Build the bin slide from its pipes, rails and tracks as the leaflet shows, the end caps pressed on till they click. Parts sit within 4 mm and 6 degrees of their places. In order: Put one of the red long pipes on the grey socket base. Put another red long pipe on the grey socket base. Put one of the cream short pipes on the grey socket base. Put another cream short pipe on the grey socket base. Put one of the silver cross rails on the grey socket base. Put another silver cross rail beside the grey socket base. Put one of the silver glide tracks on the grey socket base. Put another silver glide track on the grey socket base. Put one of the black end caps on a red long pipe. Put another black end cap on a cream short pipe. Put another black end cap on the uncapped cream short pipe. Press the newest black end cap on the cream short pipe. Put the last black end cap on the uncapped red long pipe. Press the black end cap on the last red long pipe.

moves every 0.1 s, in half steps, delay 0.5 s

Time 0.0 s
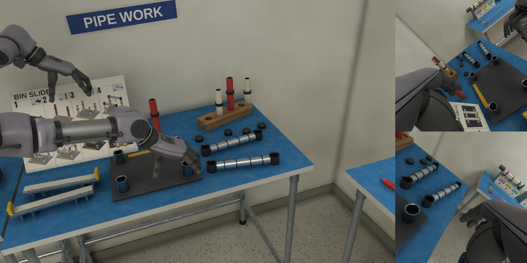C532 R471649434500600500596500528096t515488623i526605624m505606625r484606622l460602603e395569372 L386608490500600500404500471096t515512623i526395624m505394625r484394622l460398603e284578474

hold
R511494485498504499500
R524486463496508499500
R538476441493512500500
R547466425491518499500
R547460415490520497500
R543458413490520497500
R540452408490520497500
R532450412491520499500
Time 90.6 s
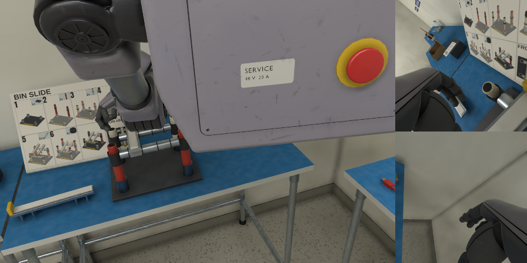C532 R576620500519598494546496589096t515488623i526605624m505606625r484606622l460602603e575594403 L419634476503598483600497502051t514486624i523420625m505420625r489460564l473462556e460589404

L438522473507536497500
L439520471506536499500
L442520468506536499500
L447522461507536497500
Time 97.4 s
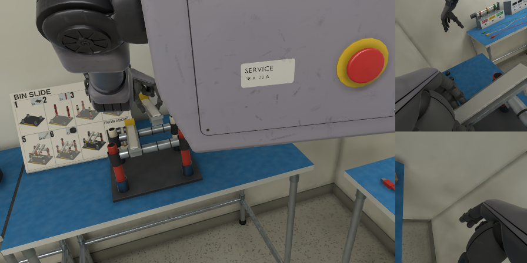C532 R576620500520598494546496589096t515488623i526605624m505606625r484606622l460602603e575594403 L453628486506598479404500471030t515476624i522431625m505431625r488457556l472461551e449575416

L499498502
hold
L499500502500502500500
L499502502500502497500
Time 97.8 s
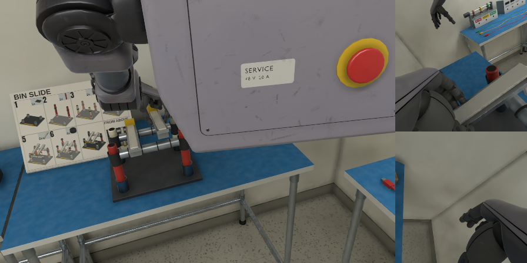C532 R576620500519598494546496589096t515488623i526605624m505606625r484606622l460602603e575594403 L455635485506598479404500472030t515476624i522431625m505431625r488457556l472461551e450576416

L499506504500502497500
L499506502500502497500
L500508500
L500512497
L501516496
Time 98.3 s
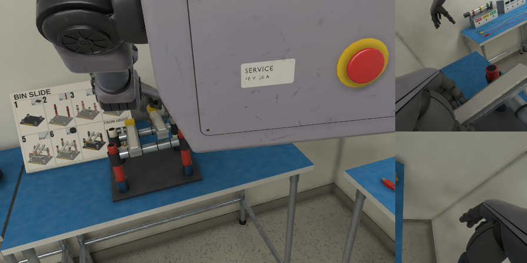C532 R576620500519598494546496589096t515488623i526605624m505606625r484606622l460602603e575594403 L454635485506598479404500473030t515476624i522431625m505431625r488457556l472461551e450575417

L502518497
L502520497
L502522497
L502524494
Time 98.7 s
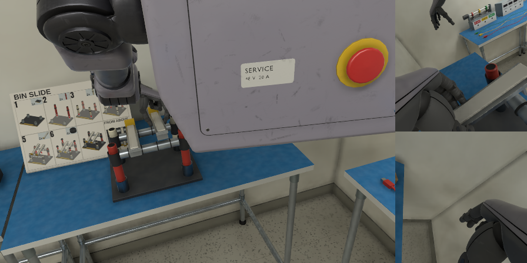C532 R576620500519598494546496589096t515488623i526605624m505606625r484606622l460602603e575594403 L454637485507597478403502474030t515476624i522431625m505431625r488457556l472461551e450573419

L500516497
hold
hold
hold
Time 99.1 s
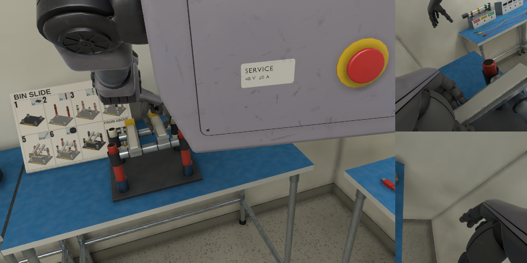C532 R576620500519598494546496589096t515488623i526605624m505606625r484606622l460602603e575594403 L455641484507597478403502474030t515476624i522431625m505431625r488457556l472461551e450572419

Lt501486497i499508498m500507498
L500500500t500501500i500501500m500501500
Li500499500m500499500
L500496500
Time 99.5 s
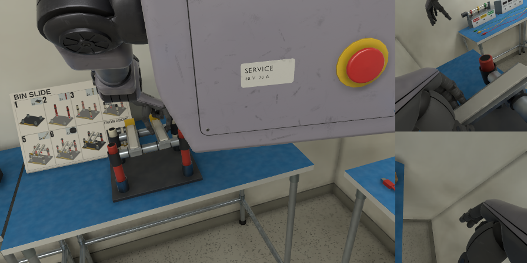C532 R576620500519598494546496589096t515488623i526605624m505606625r484606622l460602603e575594403 L455644484507597479403502474031t516477624i522431625m505431625r488457556l472461551e450572420

L500476503503500502500t500499500i500499500m500499500
L502454504508498503500t500501500i500499500m500499500
L511442498515496506500t500504500i500495500m500495500
L519440491521494508500t500507500i501492500m500492500r500502505l500501504
L523442489524492508500t499507500i501492500m500492500r500501505l500501505
L519450491520494507500r500500506l500500506
L514464495514496505500r500501505l500501505
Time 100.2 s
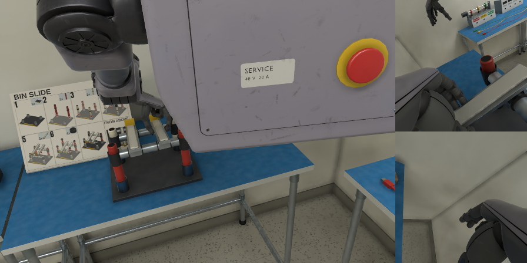C532 R576620500519598494546496589096t515488623i526605624m505606625r484606622l460602603e575594403 L455640485506598480403501474034t516479624i523429625m505430625r488457556l472461551e450576416

Lr500501505
hold
Ll500500501
hold
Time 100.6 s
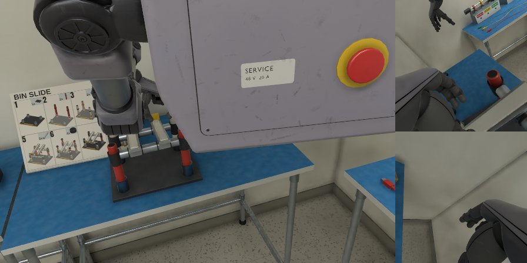C532 R576620500519598494546496589096t515488623i526605624m505606625r484606622l460602603e575594403 L458628484501600496405500469049t515485624i523421625m505421625r488459560l473462555e452588403

hold
B501499500
B503495501
B506488503
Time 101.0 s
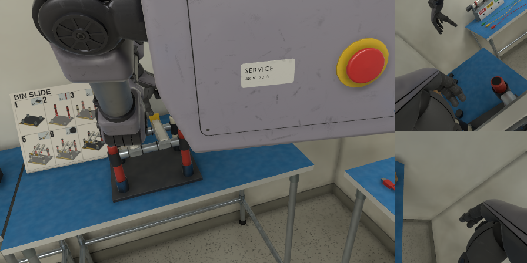C532 R576620500519598494546496589096t515488623i526605624m505606625r484606622l460602603e575594403 L460625483500600500405500468051t515487624i523420625m505420625r489460566l473462559e453589402

B511479505
B515471506
B519464508
B523457510
B527451511
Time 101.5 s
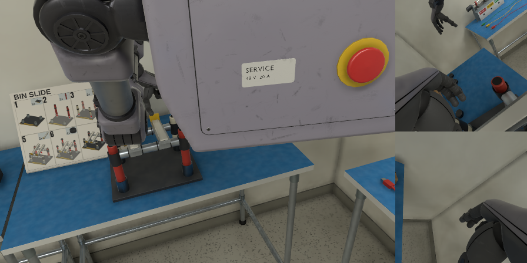C532 R576621501519598494546496589096t515488623i526605624m505606625r484606622l460602603e577594404 L460625484500600500405500468051t515487624i523420625m505420625r489460566l473462559e455589403

B529447512
B531443513
B533439514
B533439513
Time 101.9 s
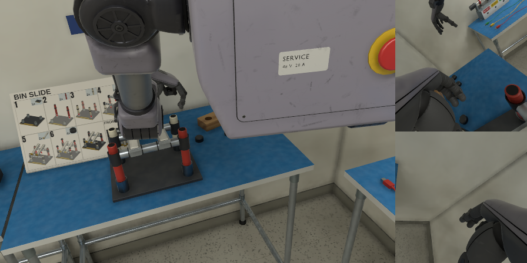C532 R586621509520598495544496590096t515488623i526605624m505606625r484606622l460602603e590594414 L470625490500600500406500466051t515487624i523420625m505420625r489460566l473462559e468589410

B534438514
B533439514
B533440514
B530444512
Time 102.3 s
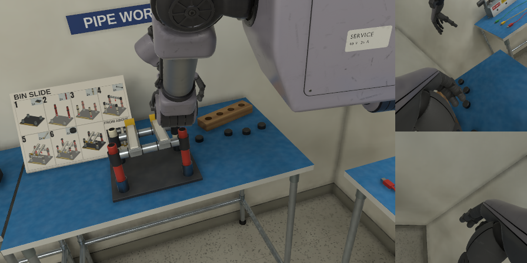C532 R603620526520598496541496591096t515488623i526605624m505606625r484606622l460602603e611594431 L488625502500600500407500463051t515487624i523420625m505420625r489460566l473462559e489589422

B528447512
B526451511
B523458510
B519465508
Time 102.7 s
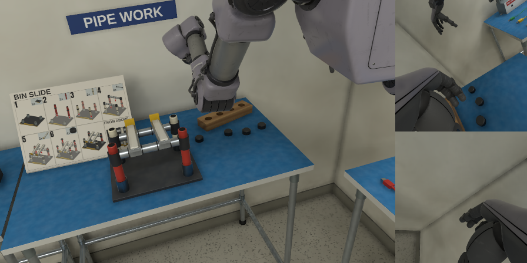C532 R621620545520598496537496593096t515488623i526605624m505606625r484606622l460602603e633594451 L507625517500600500409500459051t515487624i523420625m505420625r489460566l473462559e511589437

B515472506
B511479504
B507488503
hold
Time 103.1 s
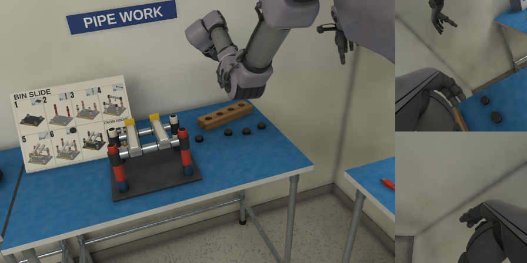C532 R636620562520598497534496594096t515488623i526605624m505606625r484606622l460602603e650594467 L523625530500600500410500456051t515487624i523420625m505420625r489460566l473462559e529589449

hold
hold
hold
hold
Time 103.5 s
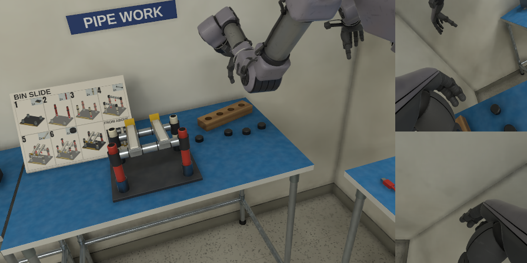C532 R643620571520598497532496595096t515488623i526605624m505606625r484606622l460602603e657594475 L530625536500600500411500454051t515487624i523420625m505420625r489460566l473462559e536589455

hold
L520514500500492500500t500499500
L542532500500486500500t500494500i500503500m500503500r500500499l500500499
L560552499500480500500t500499500i500501500m500501500r500501500l500501500
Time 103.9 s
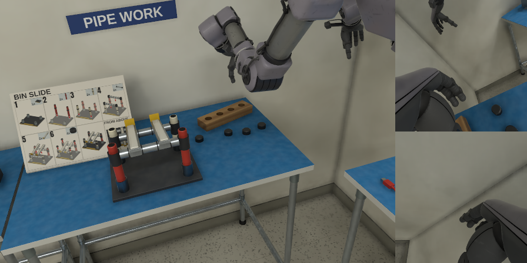C532 R642620571520598497532496595096t515488623i526605624m505606625r484606622l460602603e657594475 L530625536500600500411500454051t515487624i523420625m505420625r489460566l473462559e536589455

L563564499500478500500
L560578499500478500500r500500501l500500501
L552584500500482500500
L539590501502486501500
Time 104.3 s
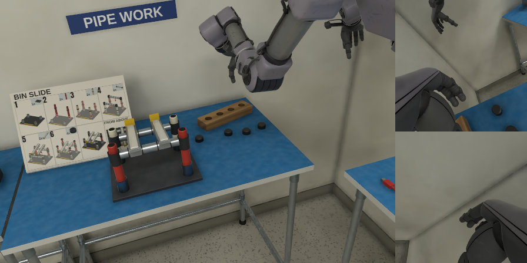C532 R642620571520598498532496595096t515488623i526605624m505606625r484606622l460602603e657594475 L533627537500600500413500451051t515486624i523420625m505420625r489460566l473462559e540591453

L527594500502490501500
L514594498
L506588499
L500572500
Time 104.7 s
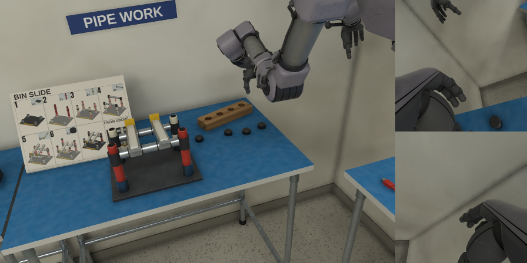C532 R643620571520598497532496595096t515488623i526605624m505606625r484606622l460602603e657594475 L545641536500600499421500438049t515485624i523421625m505422625r489460566l473463560e552596448

L500550500
L498528499
hold
hold
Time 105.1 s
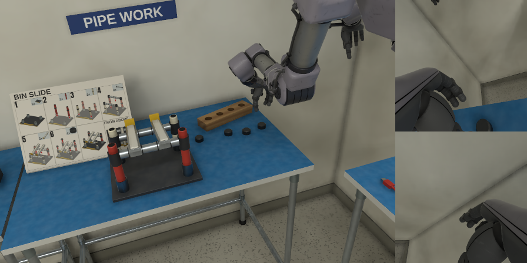C532 R642620571520598497532496595096t515488623i526605624m505606625r484606622l460602603e657594475 L551661536500600499425500434049t515485624i523421625m505421625r489460566l473462560e555596449

hold
L502516501t500498500i500502500m500502500
L502534501t500495500i500505500m500505500
L500536503m500505500
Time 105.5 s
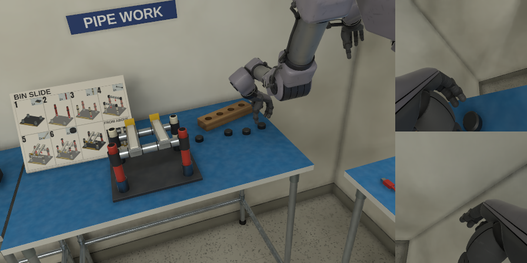C532 R642620571520598498532496595096t515488623i526605624m505606625r484606622l460602603e657594475 L550671536500600500425500434049t515485624i523421625m505421625r489460566l473462560e554595451

L499528502t500495500i500505500m500505500
L500514500t500496500i500505500m500505500
Lt500496500i500505500m500505500
Lt500496500i500505500m500505500
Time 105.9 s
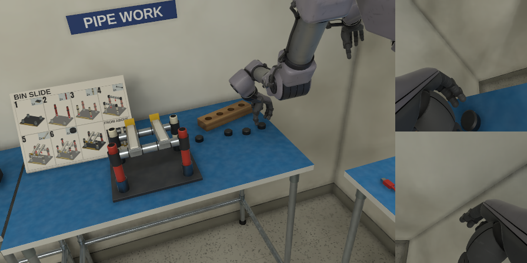C532 R642620571520598497532496595096t515488623i526605624m505606625r484606622l460602603e657594475 L551674536500600500425500434046t515484624i523423625m505423625r489460566l473462560e553593453

L500500500t500496500i500505500m500505500
Lt500499500i500505500m500505500
Li500501500m500501500
Lt501490498i500503499m500503498r500500498l500500499
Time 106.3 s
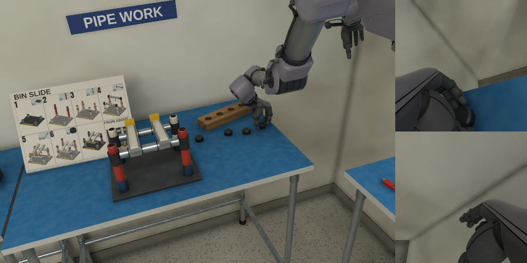C532 R642620571520598498532496595096t515488623i526605624m505606625r484606622l460602603e657594475 L551678536500600500425500434034t515478624i523430625m505430625r489460566l473462560e552592455

Lt502481496i500506498m500506497r500500497l500500497
L500496500t502477494i499510497m500510496
L498474499r500500497
L493448493i499512497m500511496r500500497l500500498
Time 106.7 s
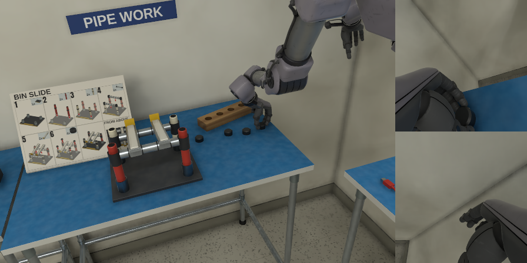C532 R642620571520598497532496595096t515488623i526605624m505606625r484606622l460602603e657594475 L551678536500600500425500434030t515479625i522434626m505433626r489460566l473462560e552592455

L478430476500506500500l500500498
L459422461500510500500r500500497l500500498
L443432446498514499500t502479494l500500498
L432444436498518499500
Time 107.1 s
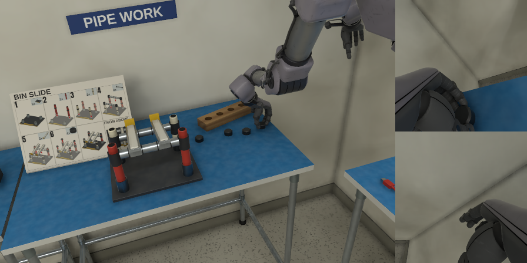C532 R642620571520598497532496595096t515488623i526605624m505606625r484606622l460602603e657594475 L550676536500600500425500434027t515475624i522433625m505433625r489460563l473462557e553593454

L428452433498520499500r500499497l500499498
L429454434498520499500
L428452433500520500500
L428454433500520500500t501479494r500499499l500499498
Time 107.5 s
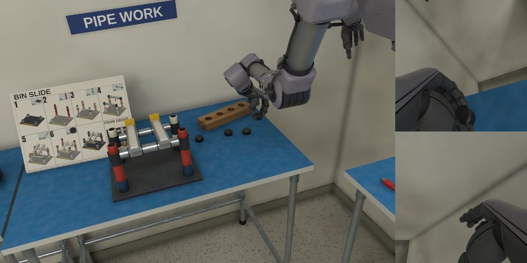C532 R642620571520598497532496595096t515488623i526605624m505606625r484606622l460602603e657594475 L543661529499600500421500439026t515475624i522434625m505433625r489460560l473462555e549599442

L428454433498520499500
L428452433498520499500
L429454434498520499500
L430454432498520499500
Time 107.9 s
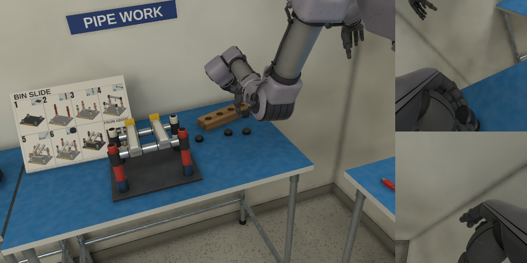C532 R642620571520598497532496595096t515488623i526605624m505606625r484606622l460602603e657594475 L528650515499600501413500451026t515475624i522434625m505433625r488459557l473461553e535600431

L426452432498518499500
L428452433498518499500
L428452433500520500500
L430454432501520498500
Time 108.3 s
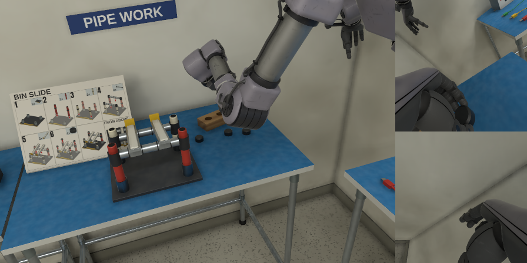C532 R642620571520598497532496595096t515488623i526605624m505606625r484606622l460602603e657594475 L513640500499600501407499464026t514475624i522434625m505433625r488458556l472461551e516595419

L430454432500518497500
L429456434498518499500
L431474435500518500500
L437498440500518500500
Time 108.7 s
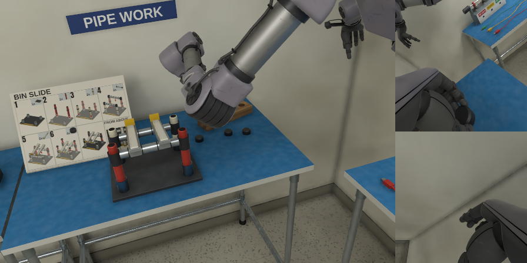C532 R642620571520598497532496595096t515488623i526605624m505606625r484606622l460602603e657594475 L497630486499600501402499478026t514475624i522434625m505433625r488458556l472461551e496580407

L460526459498512499500
L483540483
L500530497
L500512500
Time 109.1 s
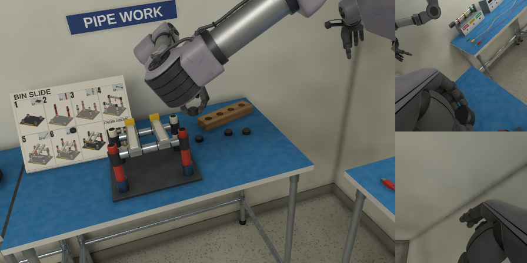C532 R642620571520598497532496595096t515488623i526605624m505606625r484606622l460602603e657594475 L482621472500600501400500491026t514475624i522434625m505433625r488458556l472461551e481560397

hold
hold
L499510502498500499500
L497518500498500496500
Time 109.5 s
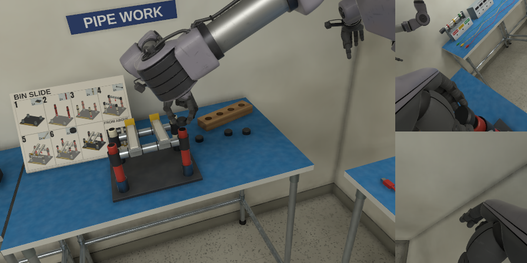C532 R643620571520598498532496595096t515488623i526605624m505606625r484606622l460602603e657594475 L477627466501600500400501497026t514475624i522434625m505433625r488458556l472461551e482561397

L497520500t503479494r500499499l500499500
L498520499
L500520500
L500518500
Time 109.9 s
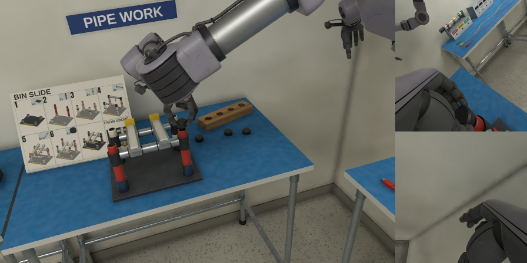C532 R642620571520598497532496595096t515488623i526605624m505606625r484606622l460602603e657594475 L477628466501600500400500497026t514475624i522434625m505433625r488458556l472461551e483563398

L500510500
L500504500
hold
hold
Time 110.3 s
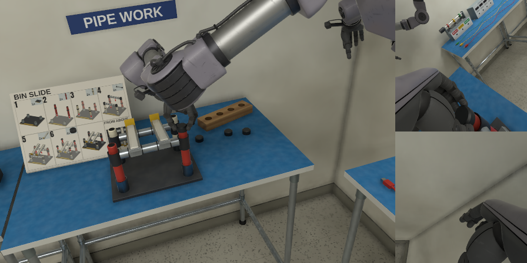C532 R642620571520598497532496595096t515488623i526605624m505606625r484606622l460602603e657594475 L476633466502600499400502497026t515475624i522434625m505433625r488457555l472460551e485567400

L501502498t501484496i499509498m500508498
L501500498t500495499i500503499m500503499
Lt500501500i500499500m500499500
L500500500
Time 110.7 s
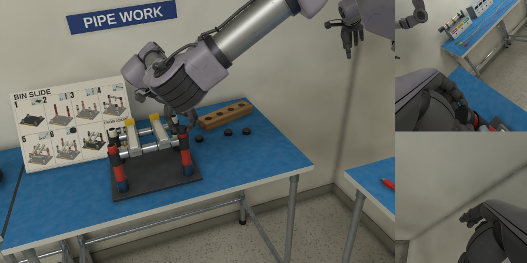C532 R642620571520598497532496595096t515488623i526605624m505606625r484606622l460602603e657594475 L476634467502600499400502497026t515475624i522434625m505433625r488457555l472460551e486568400

Li500499500m500499500
L500496500t500501500i500499500m500499500
L503478500500500503500t500503500i500497500m500497500
L510462500t500507500i501492500m500493500r500501503l500501502
L530470502500500503500i501493500r500503506l500501504
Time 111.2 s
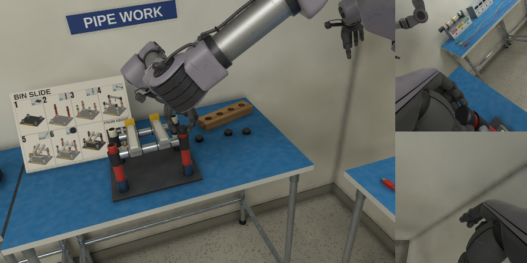C532 R642620571520598497532496595096t515488623i526605624m505606625r484606622l460602603e657594475 L476633466502600499400502497030t515477624i522432626m505432625r488457555l472460551e486568400

L546492504t500502500i500496500r500502507l500501504
L539516504m500499500r500502506l500501505
L517528500r500500505l500501504
L507532497l500501504
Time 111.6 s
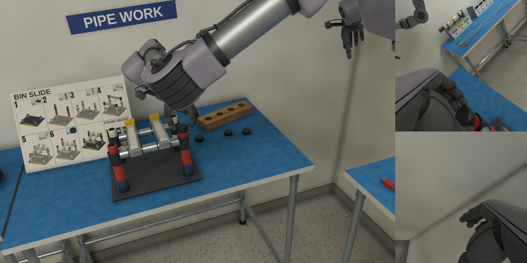C532 R642620571520598497532496595096t515488623i526605624m505606625r484606622l460602603e657594475 L477629466500600499400500497036t515480624i523429626m505429625r488457556l472460551e483564398

L506540495r500500502l500501502
L510538493501500496500
hold
L510536493t497500502
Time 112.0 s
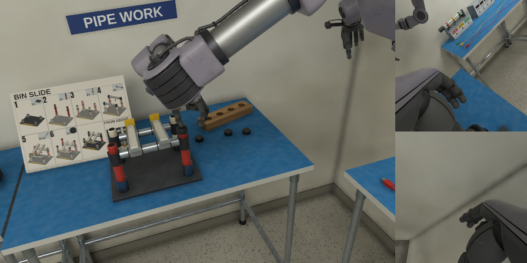C532 R642620571520598498532496595096t515488623i526605624m505606625r484606622l460602603e657593475 L484630467499600500400499496043t516483624i523424626m505424625r489460564l473462557e484564396

Lt497500502
L510532493
L506516495t496500502
L504494498t496503502i500497500m500497500
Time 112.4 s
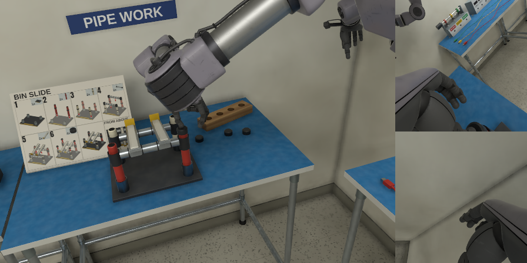C532 R642621571520598498532496595096t515488623i526605624m505606625r484606622l460602603e657593475 L483630467496600500400496497042t517482623i523425626m505425625r489460566l473462559e485565395

L503470502t497504502
L508452513500496493500t499504501m500497500
L526464536501488496500t502501499
L548496560502480497500
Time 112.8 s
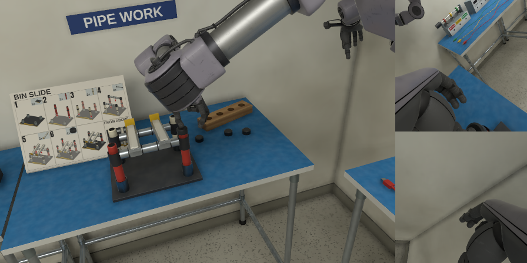C532 R642621571520598497532496595096t515488623i526605624m505606625r484606622l460602603e657594475 L484630467496600499400496497043t516482624i523425626m505425625r489460566l473462559e485565395

L563526573501478498500
L562544575500476500500
L560550573500476500500
L560550573500476500500
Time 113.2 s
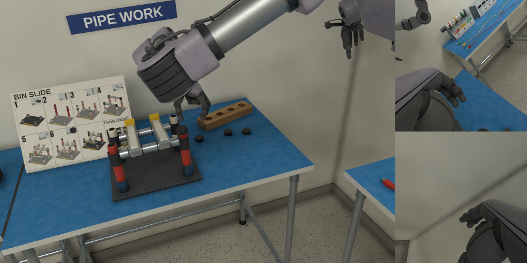C532 R642620571520598497532496595096t515488623i526605624m505606625r484606622l460602603e657594475 L486623470499600500400499493049t513486626i523422626m505421626r489460566l473462559e482561396

L559550572502476501500
L560552573502474501500
L560552573502476501500
L558550574500476503500
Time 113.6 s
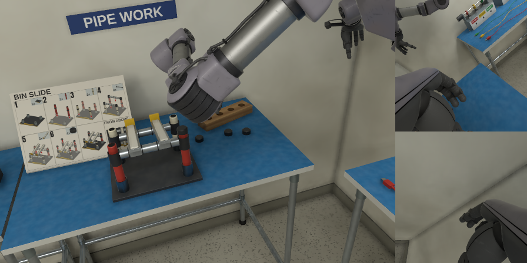C532 R642620571520598498532496595096t515488623i526605624m505606625r484606622l460602603e657594475 L500631486500600500403500475049t515485625i523422626m505421626r489460566l473462559e497582406

L557550571500476503500
L559550572502476501500
L559552572502476501500
L557556571502476501500
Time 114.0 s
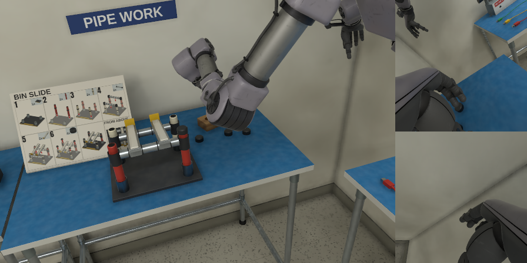C532 R642620571520598498532496595096t515488623i526605624m505606625r484606622l460602603e657594475 L513642502501600500409501458049t515485625i523422626m505421626r489460566l473462559e516595419

L547564558502480501500
L536576546502484501500
L520570524
L506554509502496501500
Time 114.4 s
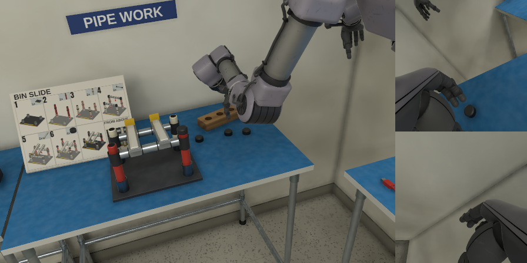C532 R642620571520598498532496595096t515488623i526605624m505606625r484606622l460602603e657594475 L526653517500600500418500443049t515485625i523422626m505421626r489460566l473462559e534599432

L497532500
hold
L498502499
hold
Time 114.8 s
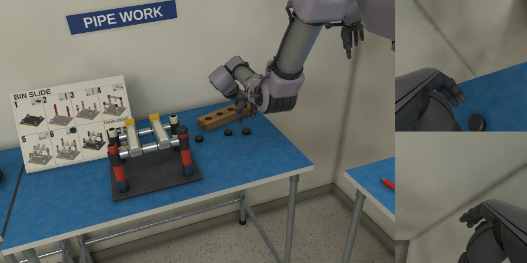C532 R643620571520598498532496595096t515488623i526605624m505606625r484606622l460602603e657594475 L534667528501600500425500434049t515485625i523422626m505421626r489460566l473462559e543598442

L498504499t500498500i500502500m500502500
L498518499t500495500i499506500m500505500
L498532499t500495500m500505500
L497534500t500495500i499506500m500505500
